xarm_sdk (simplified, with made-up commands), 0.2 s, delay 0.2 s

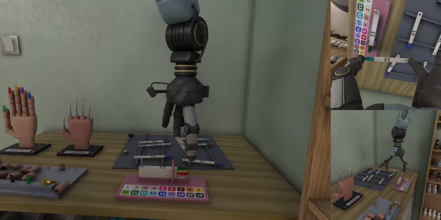R 377 -543 102, 2 1 -100, 100 -1 2, 122, tips 0 -72 179, 30 125 156, 0 73 179, -30 126 155. Base. Camera -134 -397 284, 97 -18 -18, -18 -98 0
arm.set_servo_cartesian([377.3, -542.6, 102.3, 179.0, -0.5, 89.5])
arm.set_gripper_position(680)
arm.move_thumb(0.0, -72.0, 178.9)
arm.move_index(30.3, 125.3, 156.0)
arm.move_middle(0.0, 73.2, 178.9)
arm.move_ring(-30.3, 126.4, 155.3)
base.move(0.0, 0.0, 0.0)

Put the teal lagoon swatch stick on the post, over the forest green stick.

arm.set_servo_cartesian([351.6, -507.3, 104.3, 178.8, -0.7, 138.5])
arm.set_gripper_position(598)
arm.move_thumb(0.0, -67.2, 179.7)
arm.move_index(30.3, 124.8, 156.5)
arm.move_middle(0.0, 68.4, 179.7)
arm.move_ring(-30.3, 125.9, 155.8)
base.move(-0.1, 0.0, 0.0)
